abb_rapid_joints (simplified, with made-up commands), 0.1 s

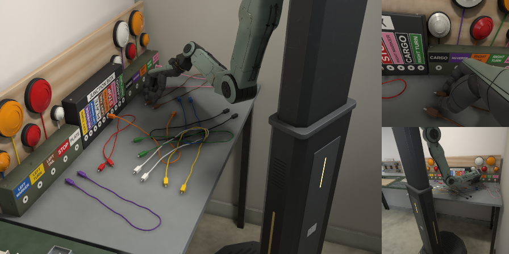R joints 17 10 85 40 -70 -18, 617 16 24, -6 49 -87, 99 11 0, 10, tips 20 36 148, 21 77 150, 8 52 89, -13 48 80. Torso joints 761. Base. Camera -670 940 880, 63 -56 -54, -67 -74 -1
MoveAbsJ [16.6,9.7,85.5,39.6,-70.5,-18.3], v10, fine, tool0;
g_MoveTo 10.1;
Set_thumb [19.6,35.6,148.3];
Set_index [20.6,77.0,149.8];
Set_middle [7.9,52.5,89.3];
Set_ring [-13.4,48.1,79.7];
Set_torso [760.7];
Set_base [0.0,0.0,0.0];

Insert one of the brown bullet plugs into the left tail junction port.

MoveAbsJ [16.3,9.6,84.3,39.9,-69.2,-18.9], v60, fine, tool0;
g_MoveTo 10.5;
Set_thumb [19.4,35.4,148.4];
Set_index [20.8,76.8,149.8];
Set_middle [7.8,52.5,89.5];
Set_ring [-13.4,48.0,79.1];
